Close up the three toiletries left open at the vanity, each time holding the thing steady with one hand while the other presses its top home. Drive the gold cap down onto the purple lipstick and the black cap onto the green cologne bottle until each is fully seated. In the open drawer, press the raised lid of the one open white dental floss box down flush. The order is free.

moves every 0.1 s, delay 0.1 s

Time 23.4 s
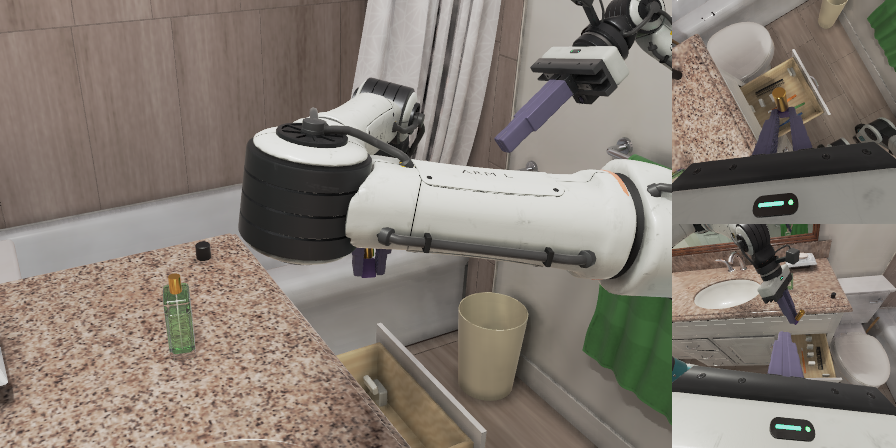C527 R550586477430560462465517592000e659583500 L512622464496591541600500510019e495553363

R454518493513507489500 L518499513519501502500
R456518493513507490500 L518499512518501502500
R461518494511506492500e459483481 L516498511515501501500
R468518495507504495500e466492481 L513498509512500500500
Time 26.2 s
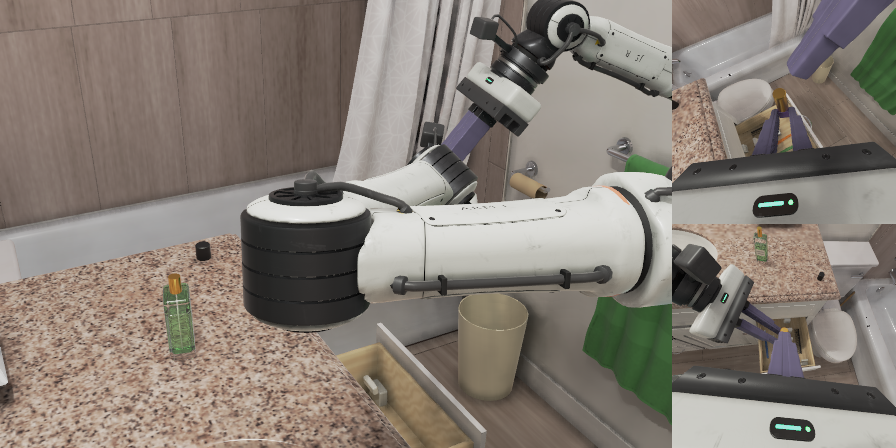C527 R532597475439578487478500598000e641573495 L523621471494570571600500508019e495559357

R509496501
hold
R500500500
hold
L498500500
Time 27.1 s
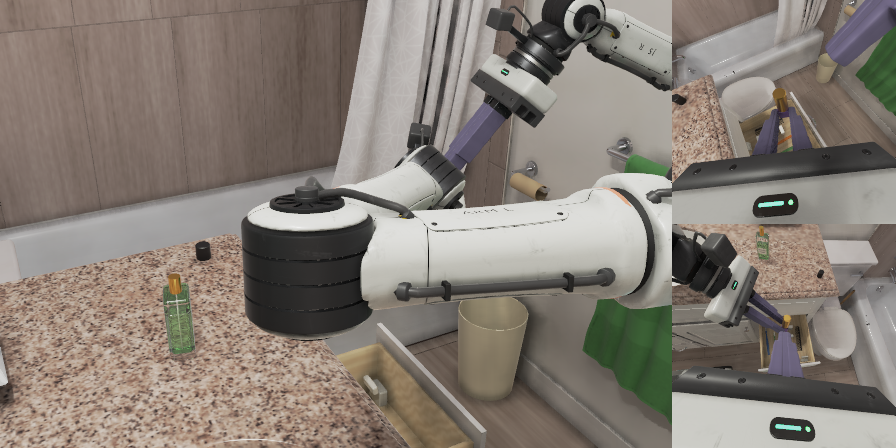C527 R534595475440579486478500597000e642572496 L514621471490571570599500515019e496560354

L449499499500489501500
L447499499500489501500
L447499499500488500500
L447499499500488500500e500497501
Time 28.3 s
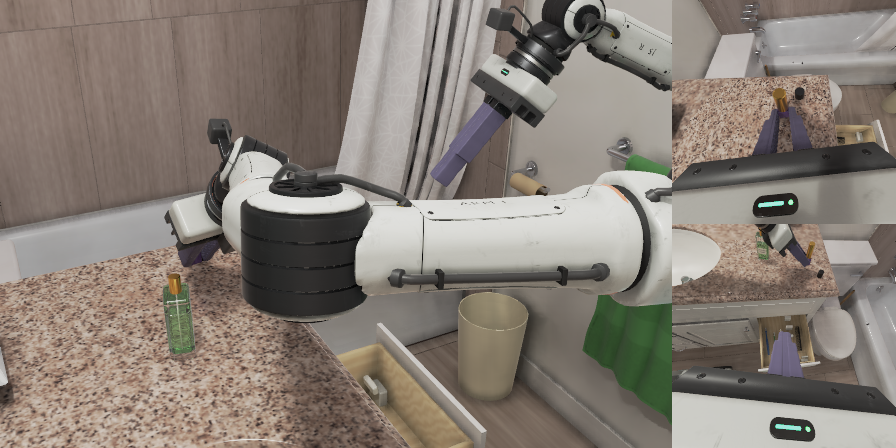C527 R534595475440579486478500597000e642572496 L445621469457571555579500562019e495558361

L448499497500489501500e498493522
L448499497500488500500
L448498498500488501500
L450500498500489501500
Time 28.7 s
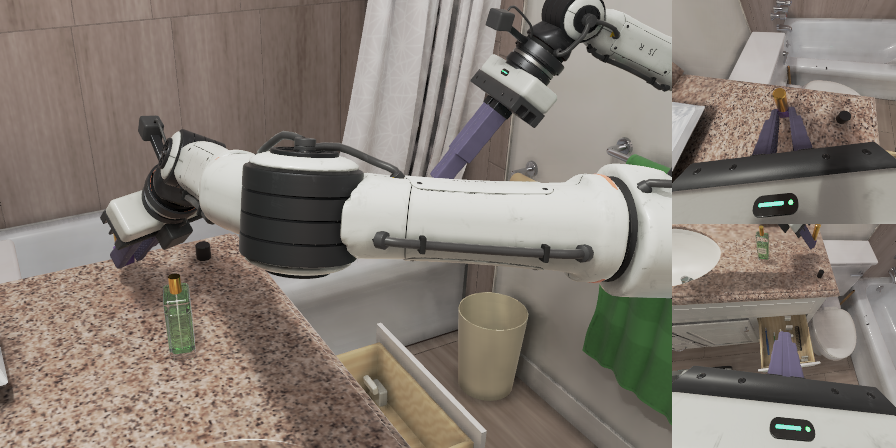C527 R534595475440579486478500597000e642572496 L422620467448571547567500574019e494556372

L459503498500490501500
L470506499500492501500
L482510500
L492514500
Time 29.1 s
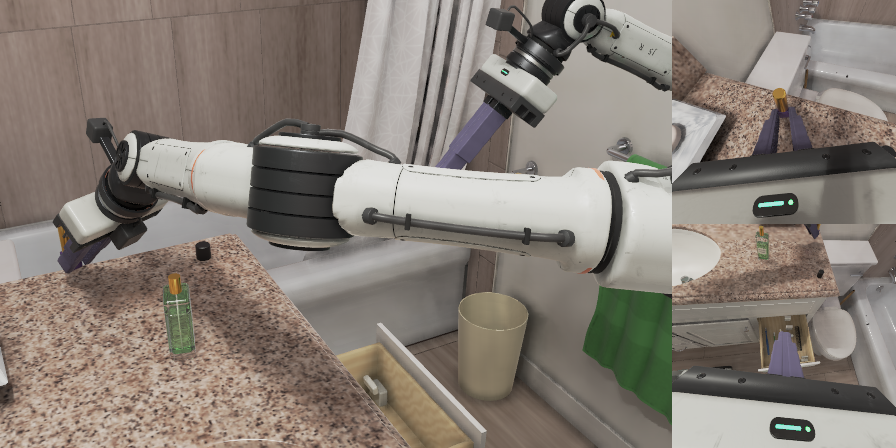C527 R534595475440579486478500597000e642572496 L408623467443571541558500581019e494558383

L497515500
L500513500500500500521
L500508500
L500502500
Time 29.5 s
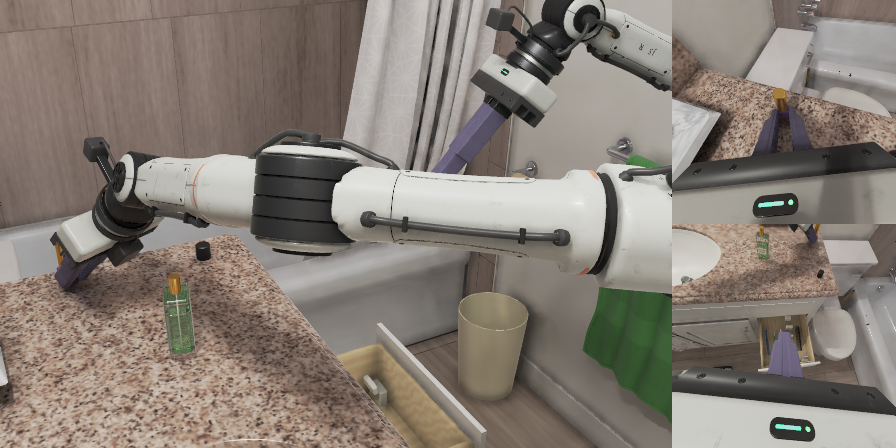C527 R534595475440579486478500597000e642572496 L407628467442571541558500581031e494561385

hold
hold
hold
L504494497
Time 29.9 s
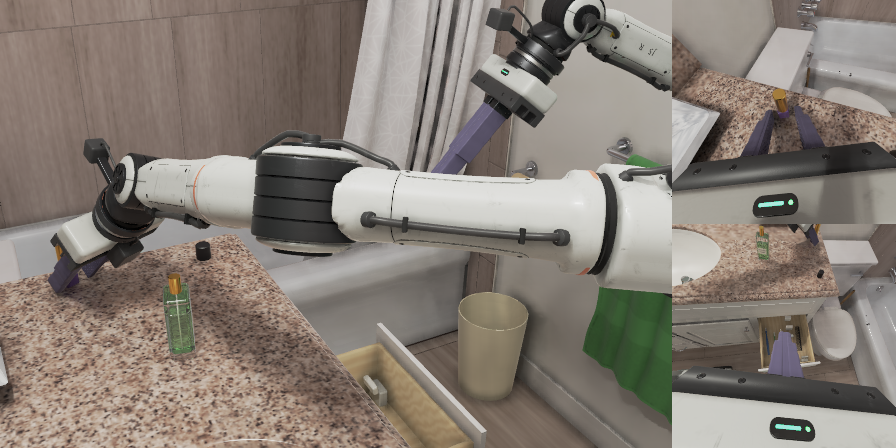C527 R534595475440579486478500597000e642572496 L407628467442571541558500581040e494561385

L509487494
L514481492
L520479493500500500503
L527482500499501499500
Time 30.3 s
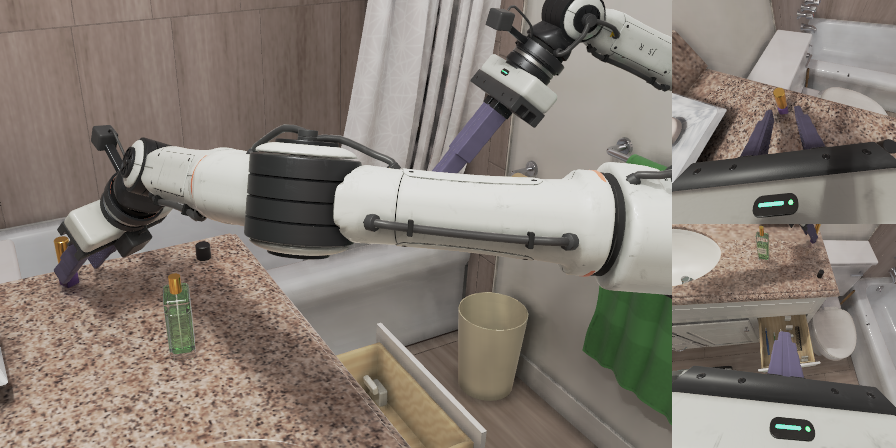C527 R534595475440579486478500597000e642572496 L413621464442571541558501581040e494556376

L534487509499503498500e500489492
L539493518498504497500
L541498523497504496500
L541500525497504496500
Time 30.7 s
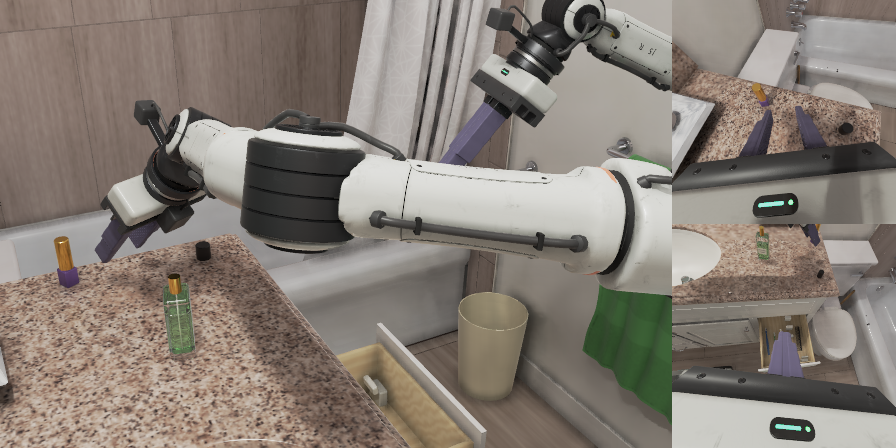C527 R534595475440579486478500597000e642572496 L430617470447574542562501578043e494553374

L541500526498504497500
L541500524498504497500
L538500522498504497500
L529500517498503498500e502494515
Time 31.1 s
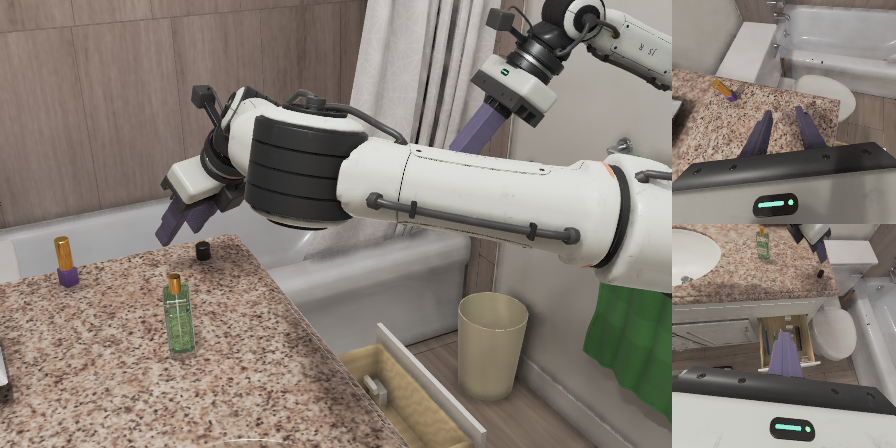C527 R534595475440579486478500597000e642572496 L447617481453577542567500574043e494551380

L519501512499502498500e502494510
L510500506
hold
hold
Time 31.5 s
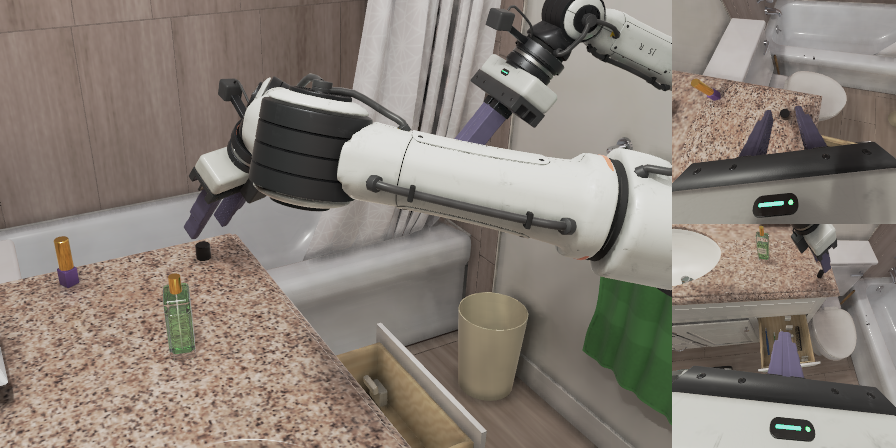C527 R534595475440579486478500597000e642572496 L452617484455578542568500573043e495549383

hold
L497508503
L495516505
L494520505
L494518505
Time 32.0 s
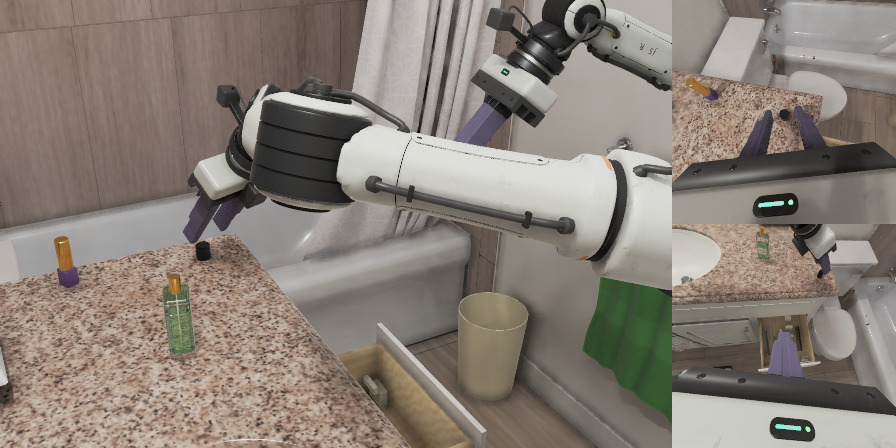C527 R534596475440579486478500597000e642572496 L451622486455578542568500573043e495551386

L495516504
L497514504
L498508502
hold
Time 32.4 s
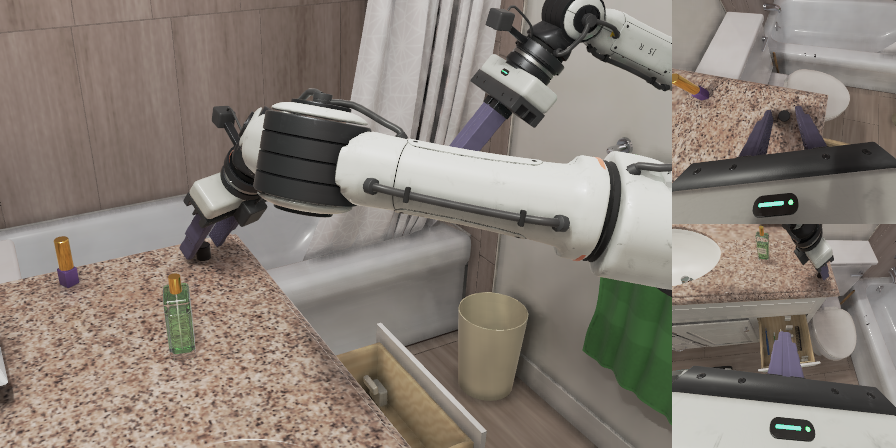C527 R534595475440579486478500597000e642572496 L449628487455579542568500573043e495554389

hold
L500500500500500500460
L500500500500500500460
L500500500500500500460
hold
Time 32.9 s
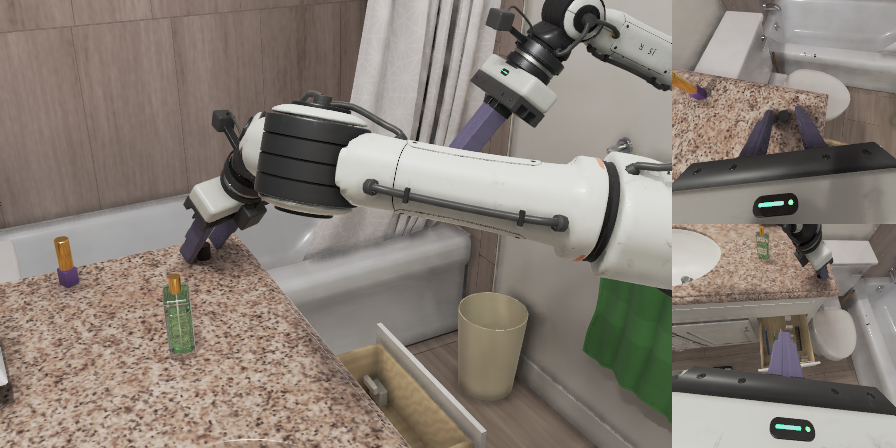C527 R534595475440579486478500597000e642572496 L449629487455578542568500573024e495554389

L499500500500500500476
hold
hold
L501500500
hold
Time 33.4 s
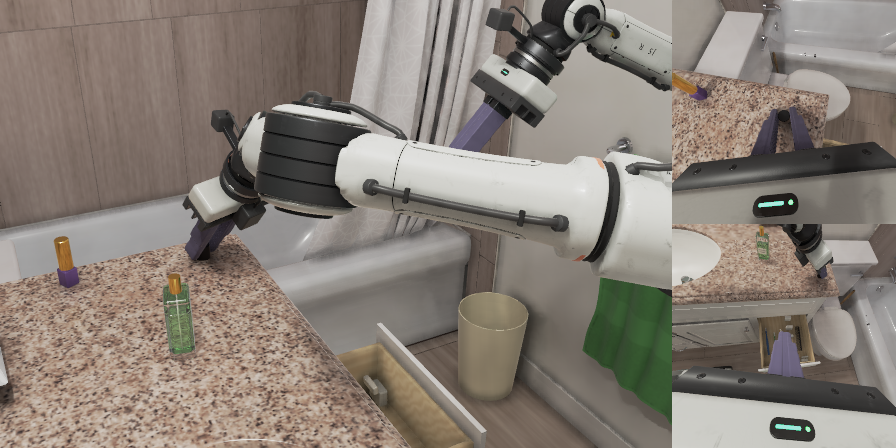C527 R534595475440579486478500597000e642572496 L449629487455578542568500573022e495554389

hold
hold
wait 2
L500492500500502500500
L500481500500504500500
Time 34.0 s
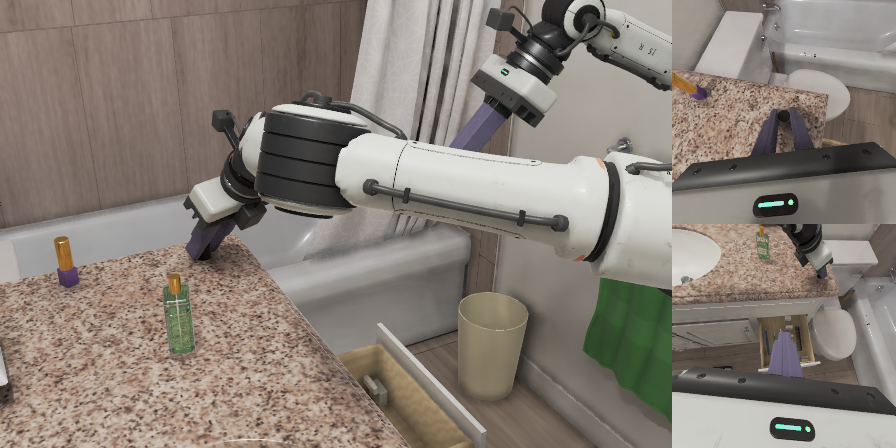C527 R534596475440579486478500597000e642572496 L449627487455578543569500572022e495553388

L501468500500506500500
L502459498499509500500e500487486
L502457489499511500500e499489477
L502461478500512500500e498494466
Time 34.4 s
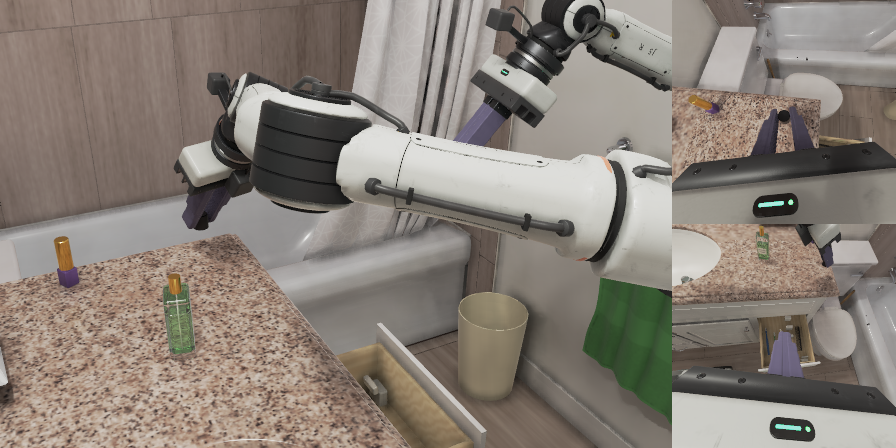C527 R534596475440579486478500597000e642572496 L449611485461579548578501563022e495549381

L502472467500512500500
L502483458500511500500
L502491454500510499500
L502494452500510499500
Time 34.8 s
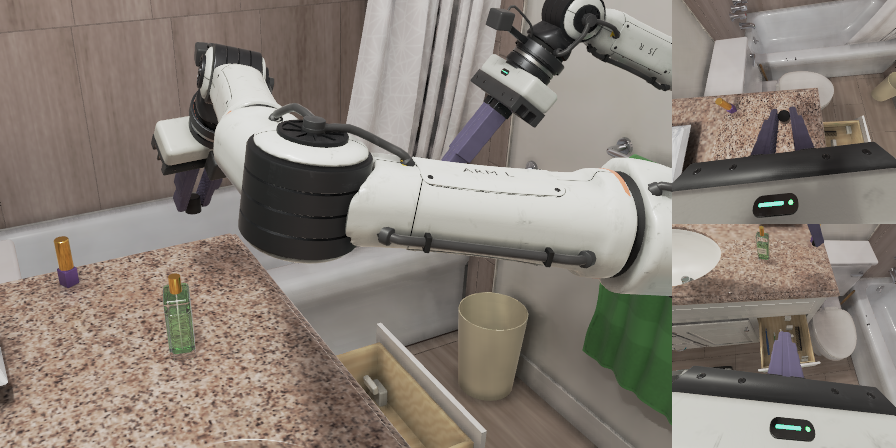C527 R534595475440579486478500597000e643572496 L450602468469578554587500549022e495552360

L503495452499510499500
L503495452499510500500
L502495452499510500500
L502495452499509499500
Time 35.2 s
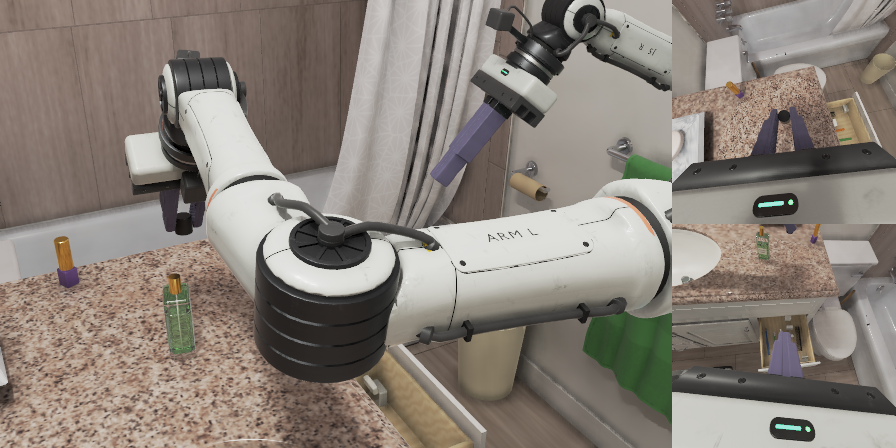C527 R534595475440579486478500597000e642572496 L452599447477578558594501535022e500562342

L502496455499509499500
L502498461500508500500e513521479
L501505474499506500500e508515488
L501511489499504499500e503506496
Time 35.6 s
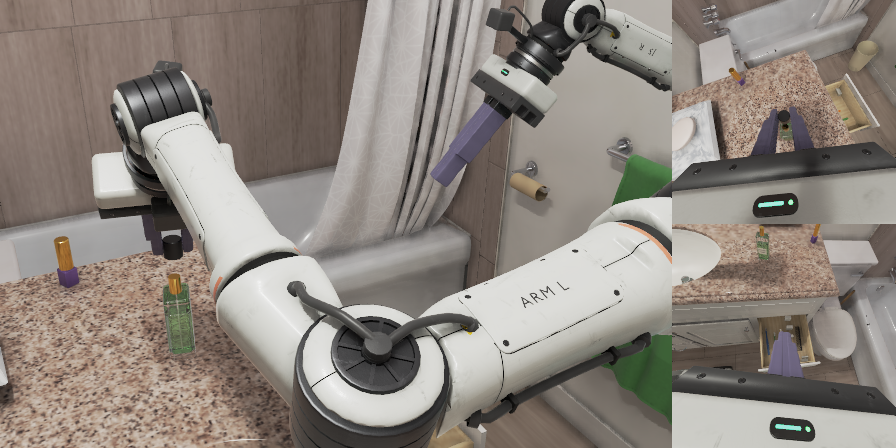C527 R534595475440579486478500597000e643572496 L453598431485578561597501524022e505570333

L500509497499502499500e501502499
hold
hold
L500501500
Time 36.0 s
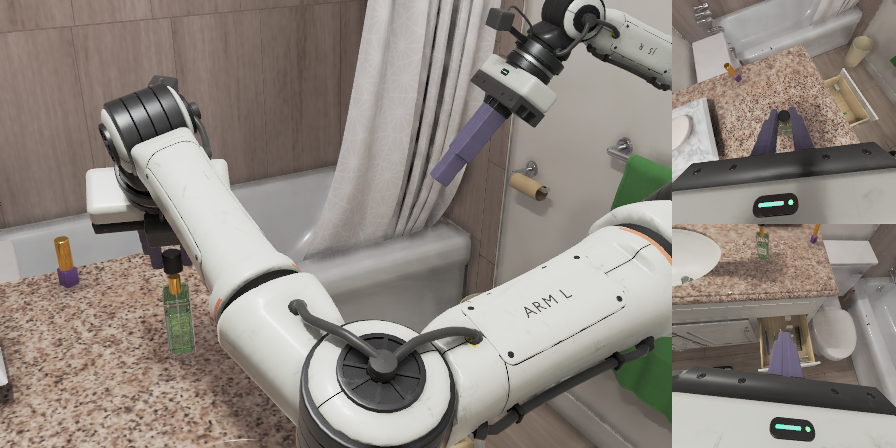C527 R534595475440579486478500597000e642572496 L453600430486578560598500522022e505571333

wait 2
L499503500
L499505500
L500507500
L500507499
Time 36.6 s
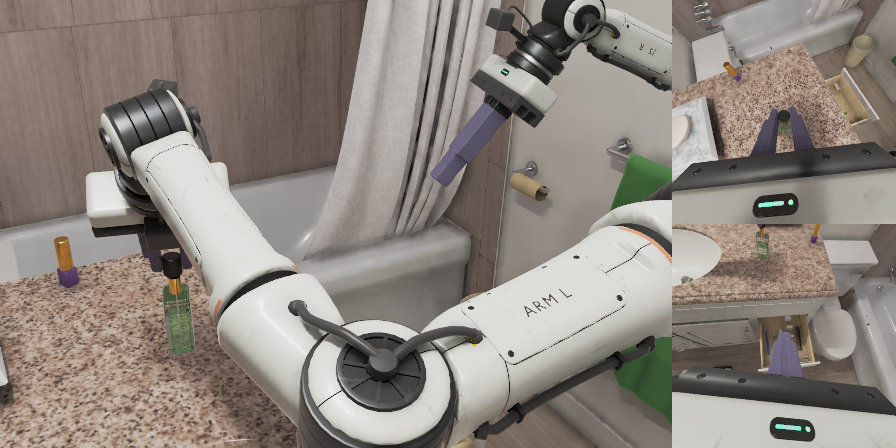C527 R534595475440579486478500597000e642572496 L453602431486578560598500522022e506571333

L500507499
L500507500
L500507500
L500507500500500500526
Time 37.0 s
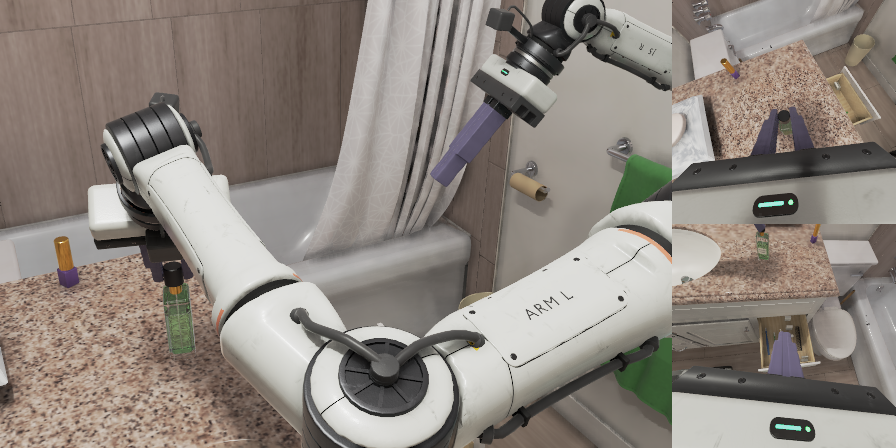C527 R534595475440579486478500597000e642572496 L453605430486579560598500522022e506571332

hold
hold
hold
hold
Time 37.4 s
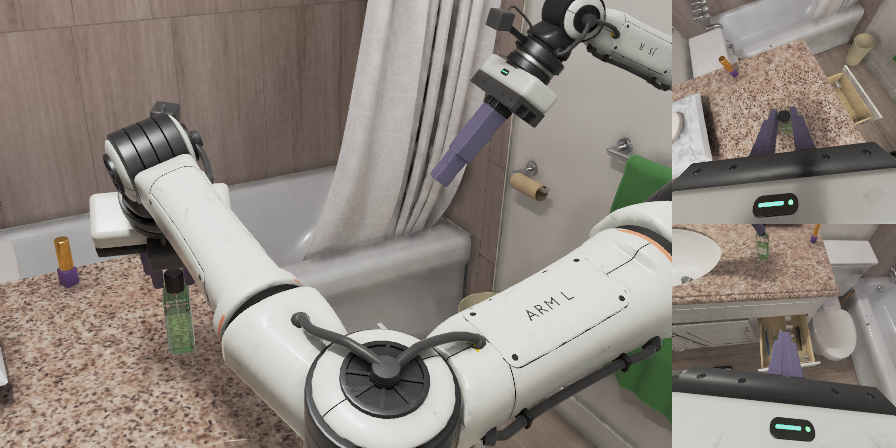C527 R534595475440579486478500597000e642572496 L453607430486578560598500522045e506572332

hold
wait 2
L500507501
L500514501
L500519500
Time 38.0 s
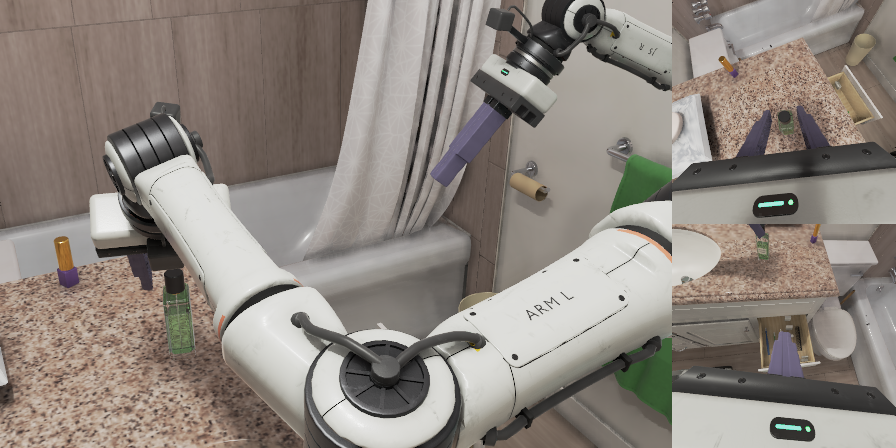C527 R534595475440579486478500597000e642572496 L453609431487579560598500522048e506572331

L500521500
L500520501
L500516501
L500509500
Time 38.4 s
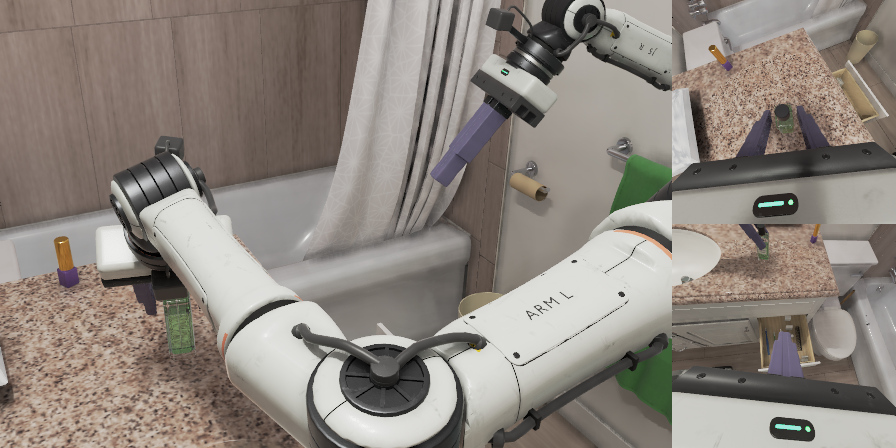C527 R534595475440579486478500597000e642572496 L453617431487579560598500522048e507572330

hold
L500500500
L500500500500500500460
L500500500500500500460
L500500500500500500460
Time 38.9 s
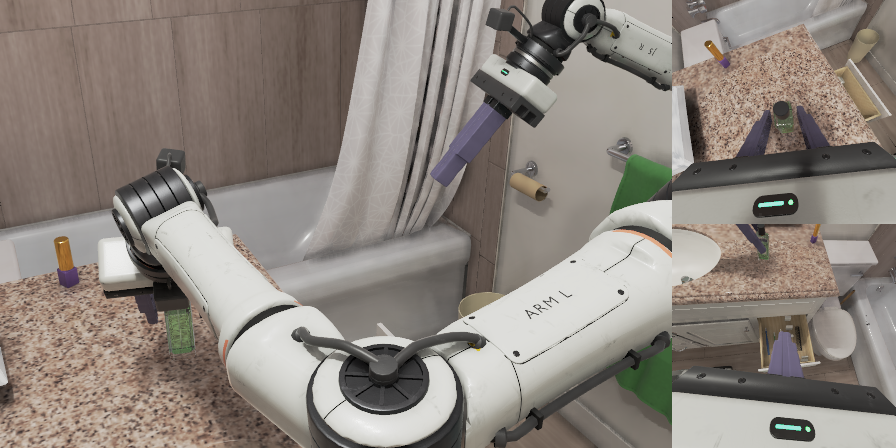C527 R534595475440579486478500597000e642572496 L453619431487578560598500522044e507572330

L500500500500500500460
L500500500500500500490
L500500500500500500490
L500500500500500500490
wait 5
L500491500
L502483501
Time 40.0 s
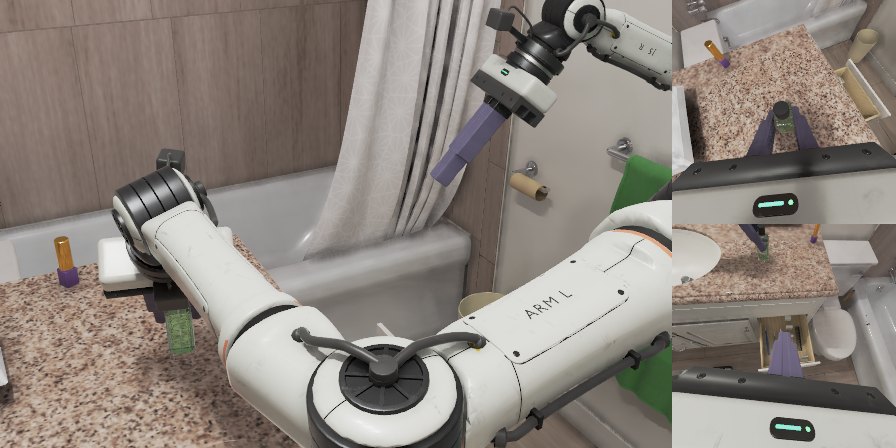C527 R534595475440579486478500597000e642572496 L453618431487579560598500522030e507572330

L511479508500501501500e499502502
L522481515500502501500
L533489520500502500500
L540498524500502499500
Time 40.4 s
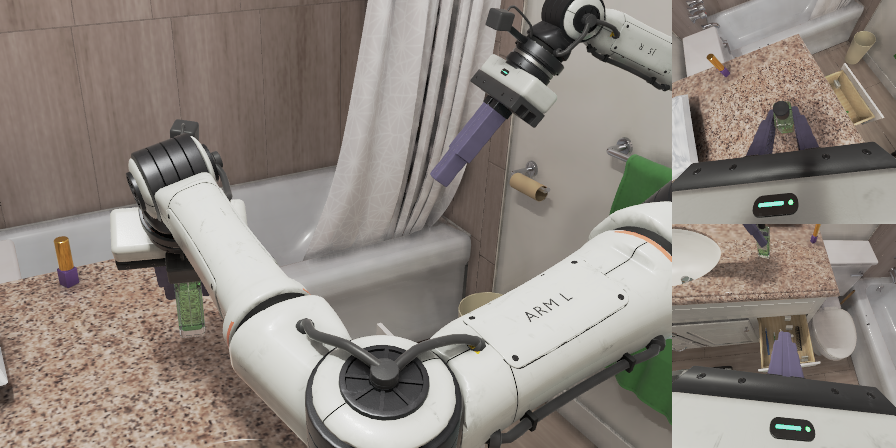C527 R534595475440579486478500597000e642572496 L459610435487579560598501520030e506572331

L542502526501503500500
L543502527501503500500
L543502526500503499500
L543502526500503499500
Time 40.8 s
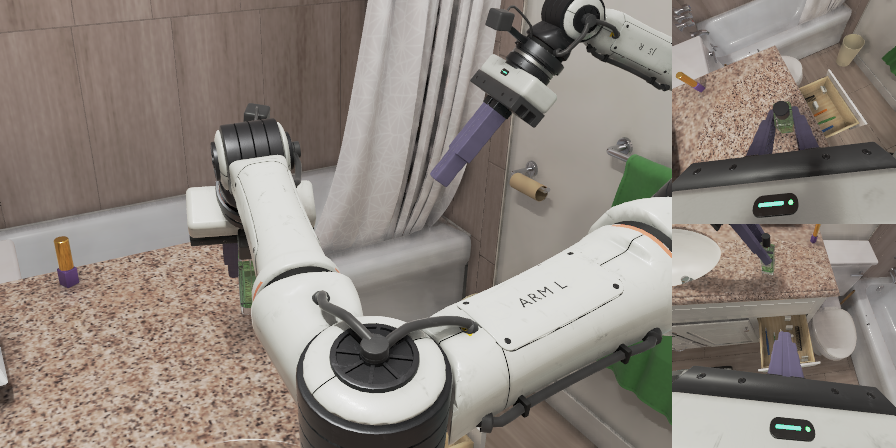C527 R534595475440579486478500597000e642572496 L478611447489578561599501517030e504568334

L543502526
L543502526501502500500
L543501526500503500500
L543501526500503500500
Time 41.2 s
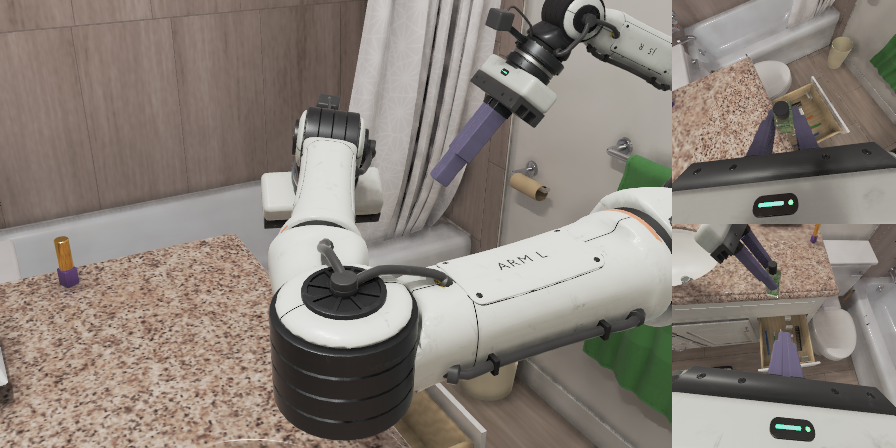C527 R534595475440579486478500597000e642572496 L497612458491578561599501514030e499562344

L543502527500503500500e490479534
R499500500 L542503526501503499500
R492500499 L538506524
R484501496 L534513520500502500500
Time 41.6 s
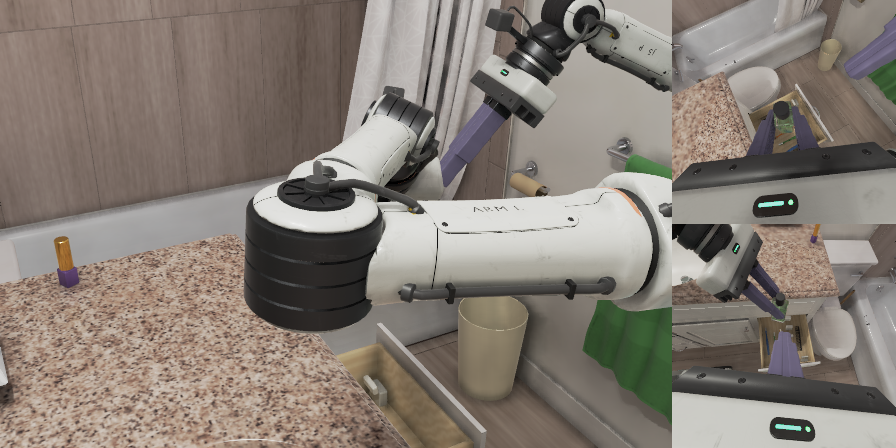C527 R533595475440579486478500597000e641572496 L515614470494578562600500510030e495553360

R477506494500500499500 L520517512
R474510494 L507518504
R478512495 L501511500
R485511497
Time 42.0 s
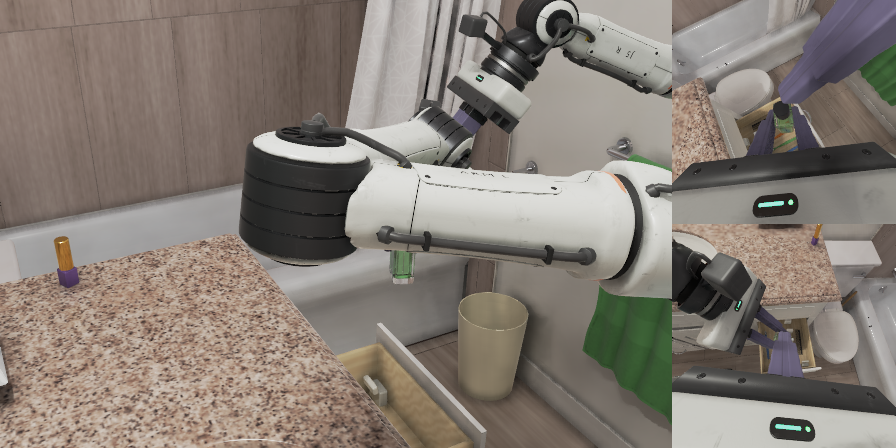C527 R523599473441579486477501597000e633571490 L523621475494578562600501508030e494553367

R493506499
hold
hold
R500500500
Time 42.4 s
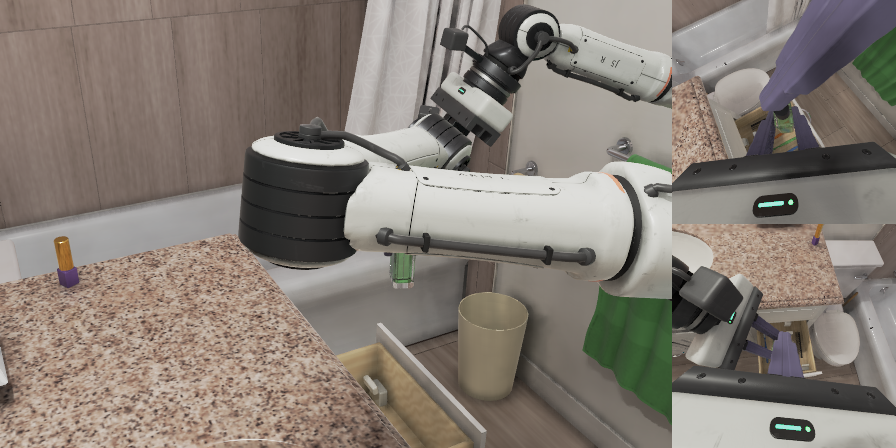C527 R520601472441579486478500597000e631572489 L523621475494578562600501508030e494553367

R500501500
R500505500
R500509500
R500510500
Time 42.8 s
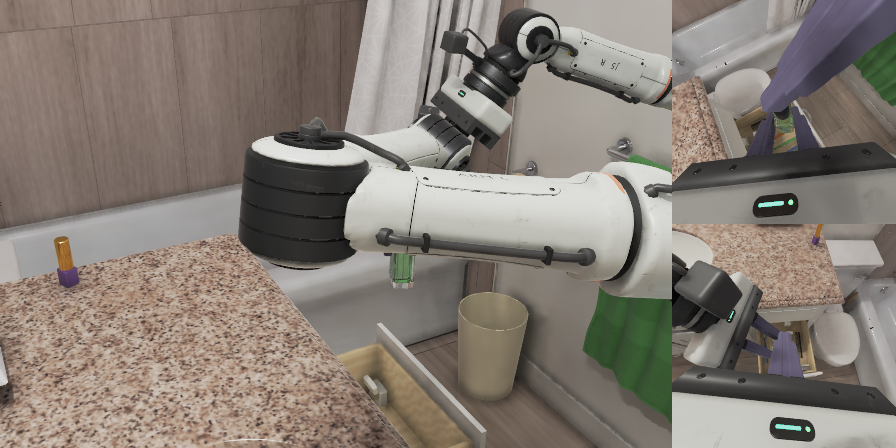C527 R520603472440579486478500597000e632573489 L523621475494578562600501508030e494553367

R500509500
R500508500
R500510500
R501511500
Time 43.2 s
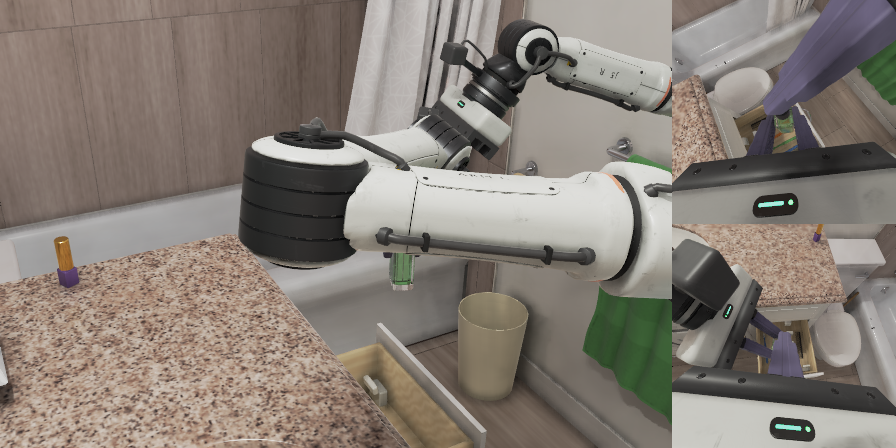C527 R520606472440579486478500597000e632575489 L522622474494579561600500509030e494553367

R501512501
R501511500
hold
R501503500
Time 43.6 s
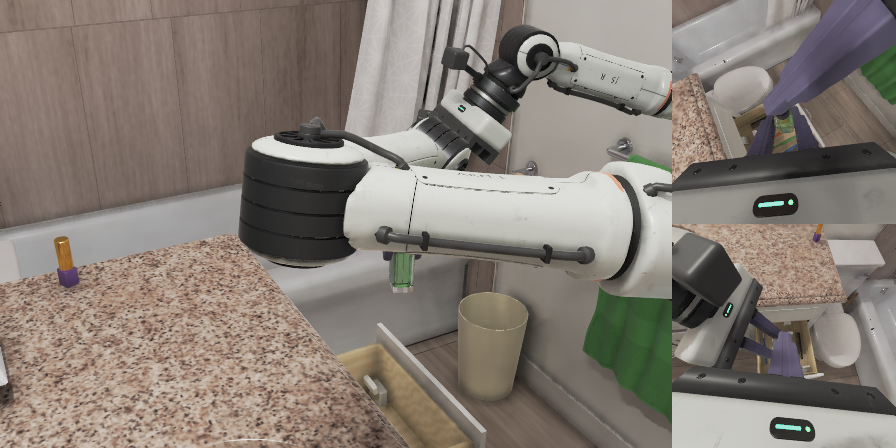C527 R520606472439578486478500597000e633575490 L522623475495579561600500509030e494553368

R502496500
R505490500
R510485501
R520481505 L499503497499500499500
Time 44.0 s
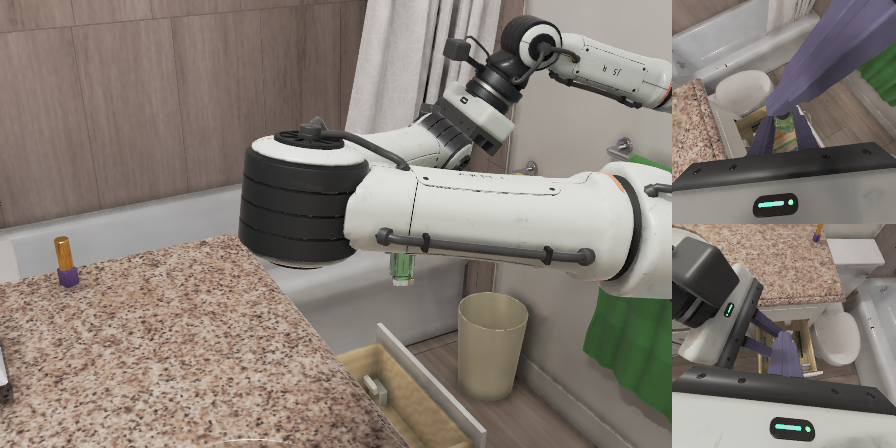C527 R522602473440579486478500597000e633573491 L523620475494578563600501508030e494552367

R529482506 L500503498
R527486506e519502511
R519490504500500500500e514503507
R509496502e508500504
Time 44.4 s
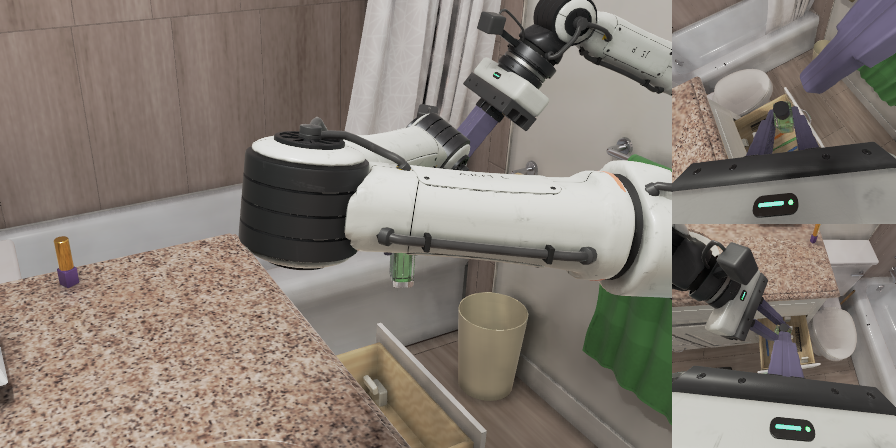C527 R533596475440579487478500598000e642573496 L523621475495578562600500508030e494552367

hold
R500500500
hold
L500498500
L499491500
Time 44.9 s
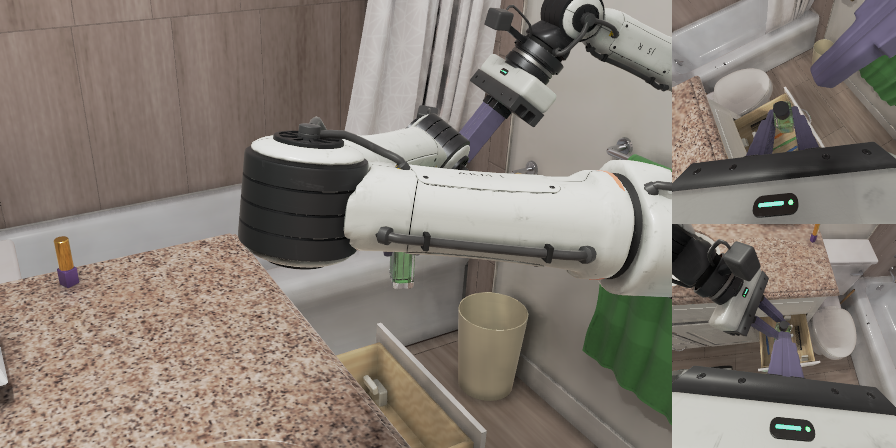C527 R534595475440579486478500598000e642572496 L523621475495578562600500508030e494552367

L497483498
L486482491500499500500
L474484484500498500500
L464490477500498500500
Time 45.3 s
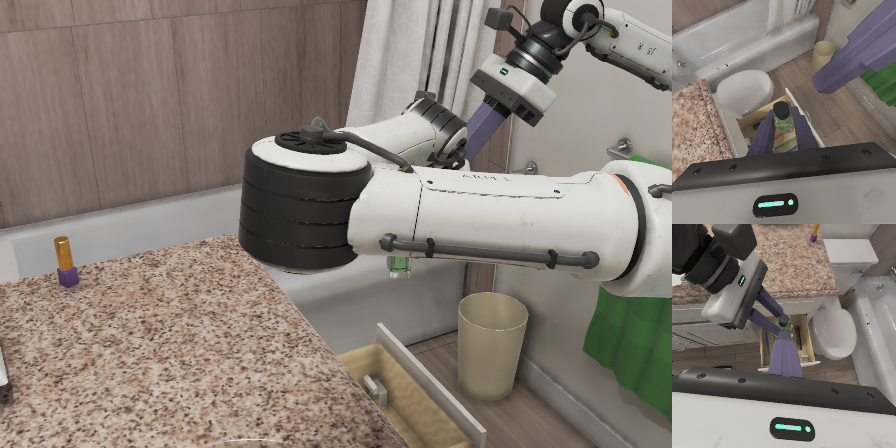C527 R534595475440579486478500598000e642572496 L518615472494578562600500509030e495554359

L459496474500498500500
L457498473500497500500
L456498474500497500500
L456498474500497501500
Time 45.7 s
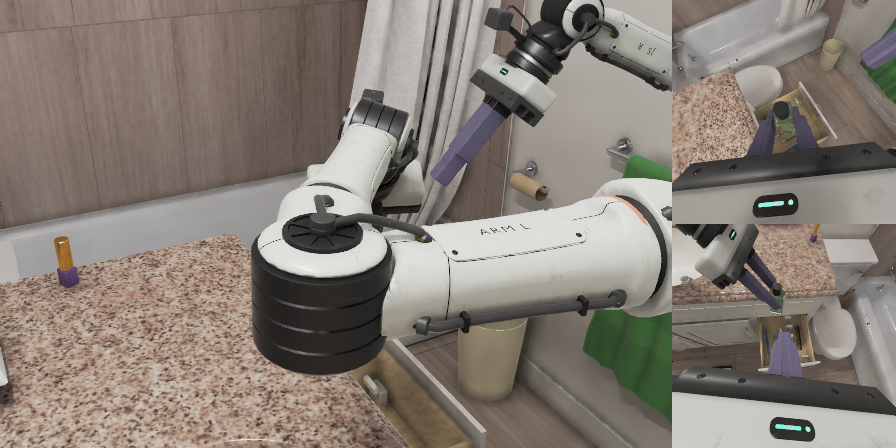C527 R534595475440579486478500598000e642572496 L501613461493578562599499512030e500563343

L457498473
L457498473499498500500e511517482
L457498474499497500500e509515485
L457497474500497501500
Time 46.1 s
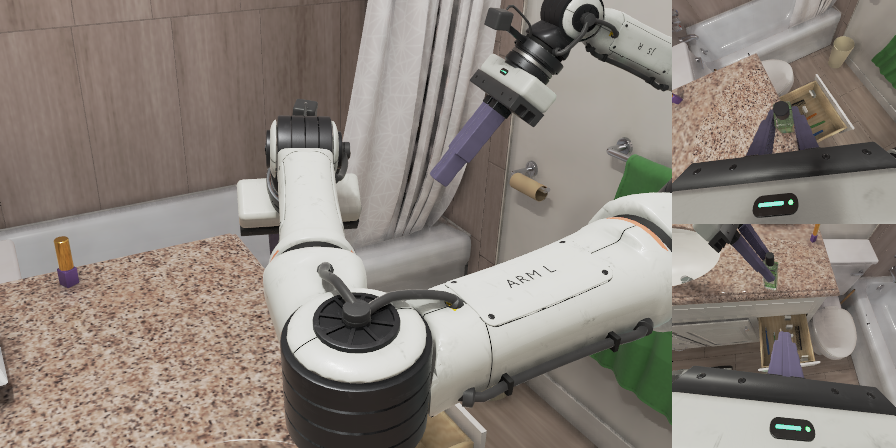C527 R534595475440579486478500598000e642572496 L481612449491578562599499515030e504570334

L457498473500497501500
L457498473500497500500
L458499474
L466501479500498500500
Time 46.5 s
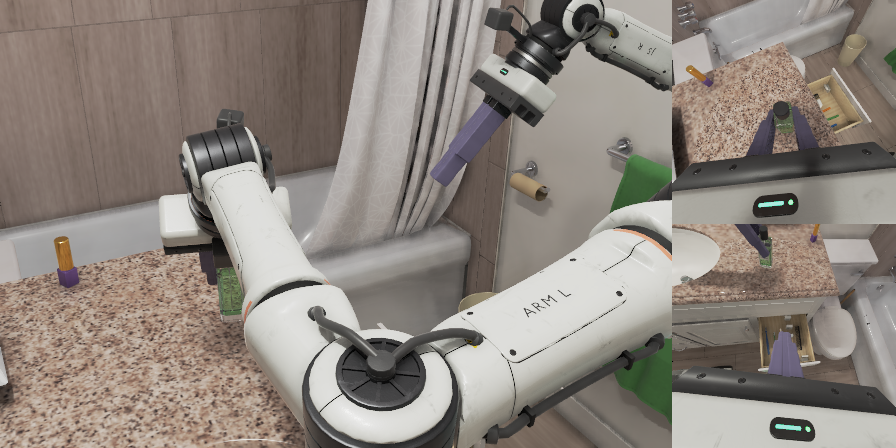C527 R534595475440579486478500598000e642572496 L463611437488578561598499519030e507572331

L475505485499498501500e500504501
L485509491499498501500e501503499
L493513496e501502499
L498514499
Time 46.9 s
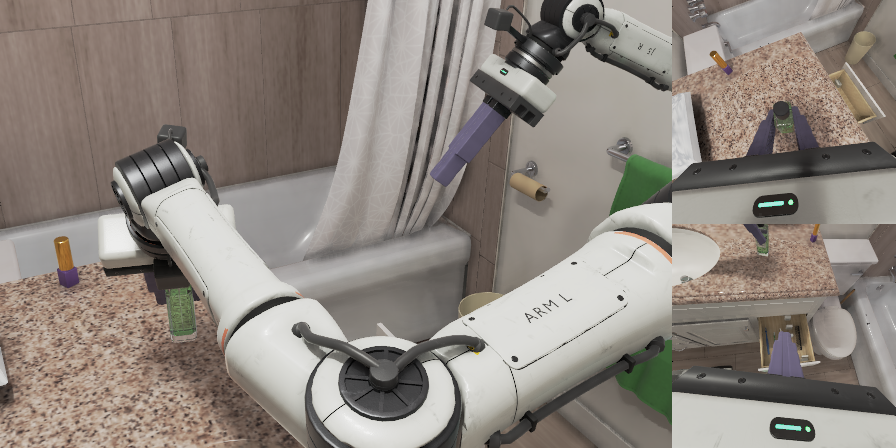C527 R534596475440579486478500598000e642572496 L453614431487579560598500521030e507573331

L500512500500500500520
L500508499
hold
L500500500
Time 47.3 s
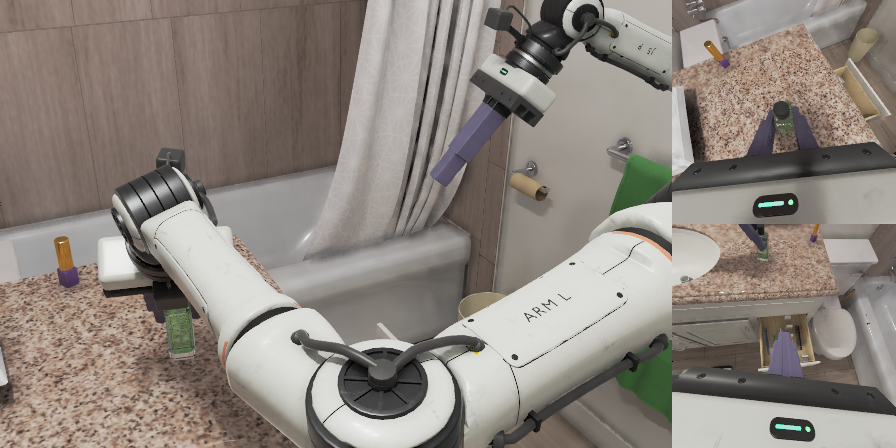C527 R534595475440579486478500598000e642572496 L453619431487579560598500521030e507573331

hold
hold
hold
hold
R504507505499500502540 L501490497
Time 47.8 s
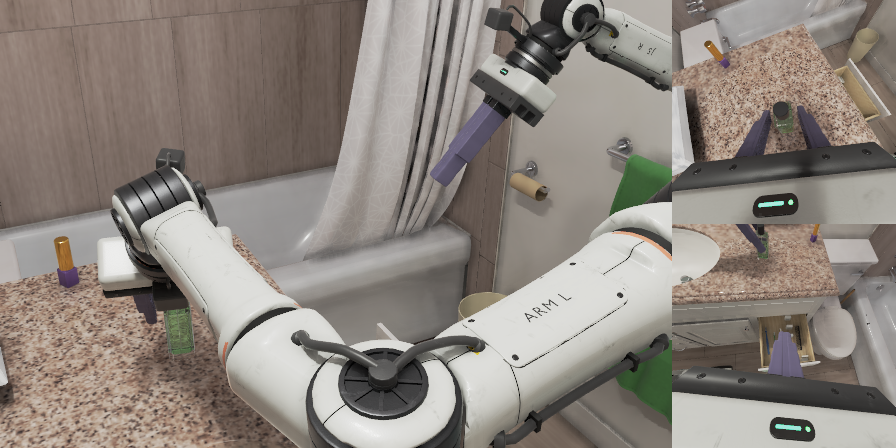C527 R534595475440579486478500598000e642572496 L453619431487579560598500521050e507573331

R508515512499500504540 L501479494
R513524521498500507540 L503465492
R517531527498499509540 L506456492500500500473
R519535530498499510540 L515460503499499499500
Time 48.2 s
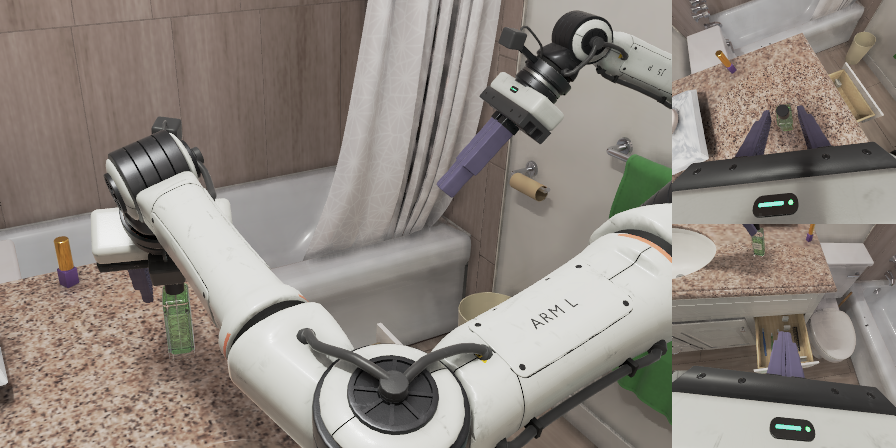C527 R539605484433573484477500597021e654583499 L454604428486578561598500522050e508573330

R519535530497499511540 L524473517499498498500
R519536531497499511522 L528495530498498497500
R520536531498499510500 L529515537498498496500
R519535531498499510500 L528524539499498497500
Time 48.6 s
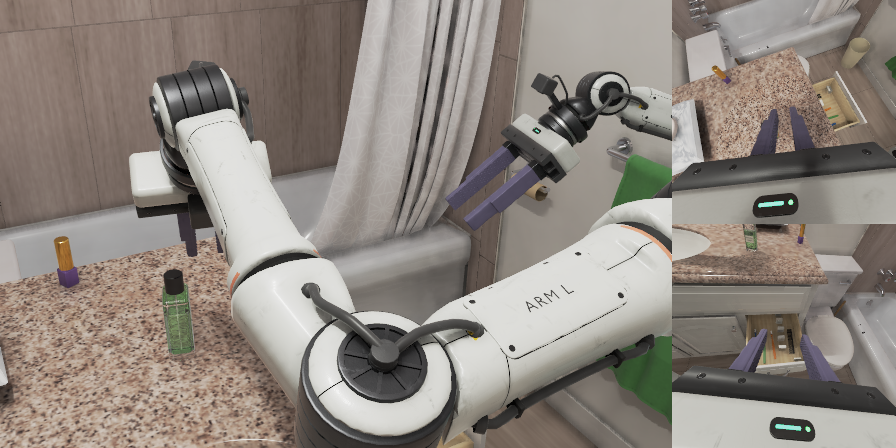C527 R548621497423560481476500597062e672598497 L465601439488581558597497525023e504568335

R519535531497500510500 L528525539499498497500
R520535530497500510500 L528526539499498497500
R519533529498499510500 L528526539499497497500
R514526523499499508500 L528525539499497497500
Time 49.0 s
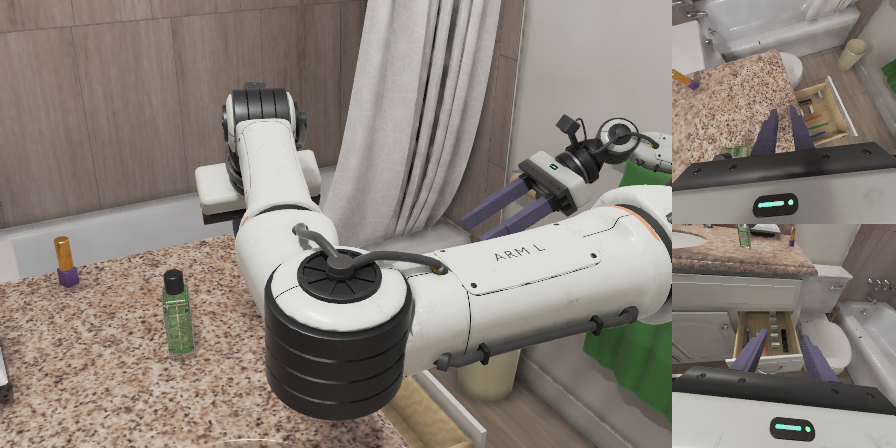C527 R556636510415547477475501597062e680609491 L478612456489582556595493529023e499561345

R509518515500500505500 L528526539499498497500e489481539
R505509507500500503500 L528526539499498497500e491479542
L527524539499498497500e493485546
L527524539498497497500e496490549
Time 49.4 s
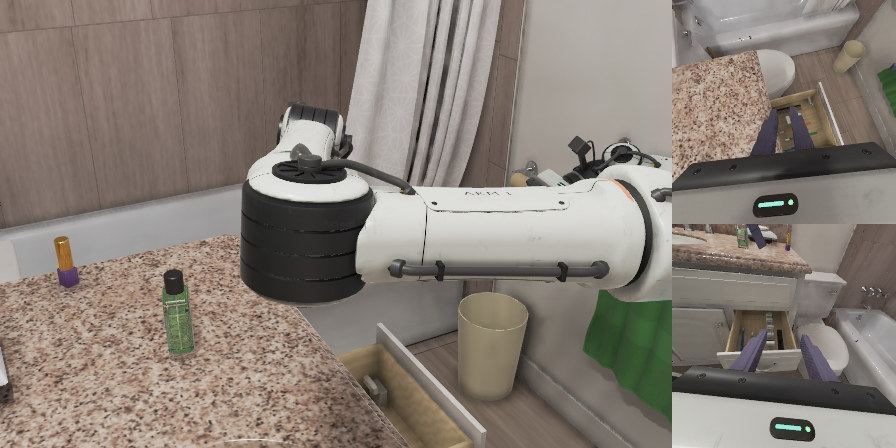C527 R559641515412542477474500597062e680612488 L490623474491584553594489533023e494554364

L527526538499497497500e499493550
L527526538499498498500e503495552
L526528537499498498500
L525531536499497497500
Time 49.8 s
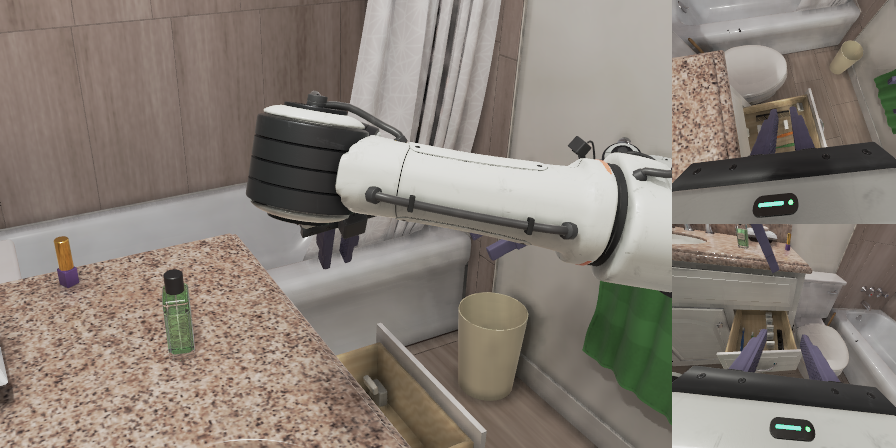C527 R559641515412542477475500597062e680612488 L502636490493586550592487537023e495552387

L523534534499497497500
L521538530499497497500
L518542527499498497500
L515546523
